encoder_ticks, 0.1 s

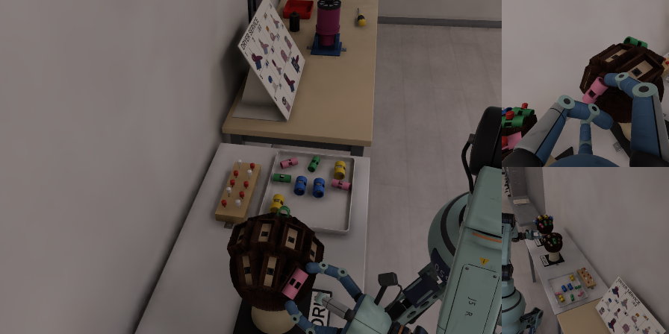R joints -31 30 111 -96 102 -61, 493 23 214, 49 -86 14, -38 -35 -86, 58, tips 0 29 102, 35 21 147, -36 21 147. Torso joints 152. Base. Camera 738 389 867, -31 -69 -65, -89 46 -5
1698,2388,3306,953,3211,1359,58,0,29,102,35,21,147,-36,21,147,152,0,0,2048

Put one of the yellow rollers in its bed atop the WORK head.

1697,2374,3251,1029,3179,1305,58,0,29,102,35,20,146,-36,21,147,152,0,0,2048
